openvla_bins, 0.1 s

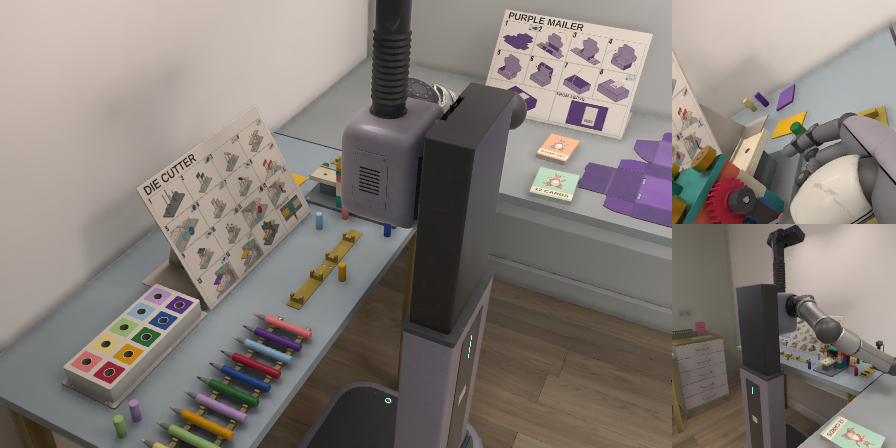R 110 -187 1812, -45 58 -68, -86 -9 50, 47, tips 13 -1 103, 12 80 105, 5 37 63, -8 34 55. Base. Camera 1007, 0 -81 -59

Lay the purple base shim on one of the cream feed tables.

119 127 128 130 125 116 112 128 128 128 128 128 128 128 128 128 128 128 128 128 128 128
